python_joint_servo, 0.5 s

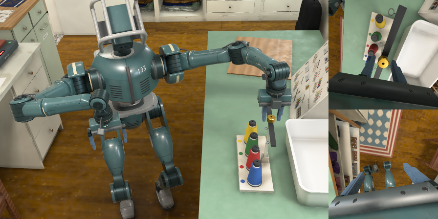R joints 111 41 -89 111 -70 98 -108, 392 -140 209, 0 0 -100, 0 -100 0, 110. L joints 121 53 -109 57 -78 106 165, 514 469 258, -1 1 -100, 31 95 0, 43. Torso joints 308. Base. Camera 1421 -133 1168, -76 16 -63, 26 96 -7
right.servo_j([1.929, 0.709, -1.551, 1.938, -1.223, 1.706, -1.886])
right.gripper.move(0.110)
left.servo_j([2.113, 0.921, -1.895, 1.001, -1.368, 1.847, 2.883])
left.gripper.move(0.043)
torso.move(0.308)
base.move(0.000, 0.000, 0.000)

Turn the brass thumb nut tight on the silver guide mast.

left.servo_j([2.113, 0.921, -1.894, 1.000, -1.368, 1.848, 2.884])
left.gripper.move(0.000)
